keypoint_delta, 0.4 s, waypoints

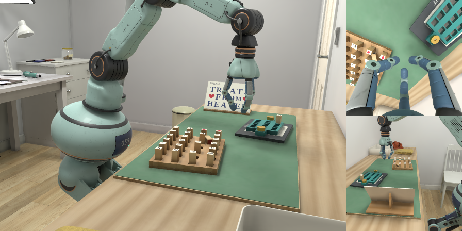R 213 219 1001, 0 100 0, 95 0 -30, 25, tips 0 -21 147, 18 10 147, -18 10 147. Base. Camera 345, 1 24 97, 100 -3 0

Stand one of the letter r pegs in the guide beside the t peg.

R420510431513500524487500472t500500500i500500500m500500500 B500500500
